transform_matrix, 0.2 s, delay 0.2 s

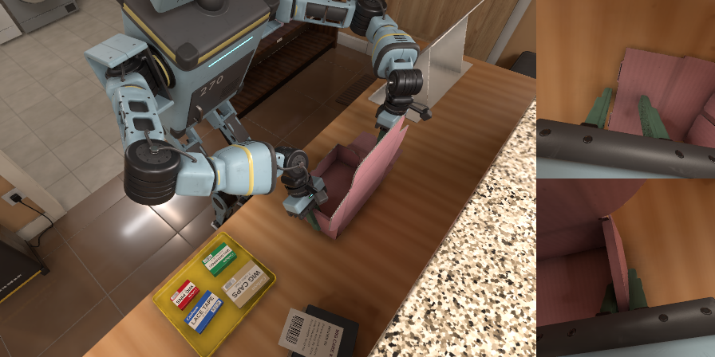R 583 -154 821, 47 -2 -88, 0 -100 2, 9. L 571 218 817, 0 -13 -99, -1 -99 13, 40. Base. Camera 790 -520 1590, -43 42 -80, 76 65 -7
right matrix: 0.881 0.000 0.473 0.583 0.010 -1.000 -0.019 -0.154 0.473 0.021 -0.881 0.821; gripper: 0.009
left matrix: 1.000 -0.008 0.002 0.571 -0.007 -0.992 -0.127 0.218 0.003 0.127 -0.992 0.817; gripper: 0.040
base: 0.000 0.000 0.000

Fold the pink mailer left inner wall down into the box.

right matrix: 0.863 -0.001 0.505 0.582 0.023 -0.999 -0.041 -0.158 0.504 0.047 -0.862 0.808; gripper: 0.007
left matrix: 1.000 -0.007 0.003 0.573 -0.007 -0.992 -0.126 0.205 0.004 0.126 -0.992 0.812
base: 0.000 0.000 0.001
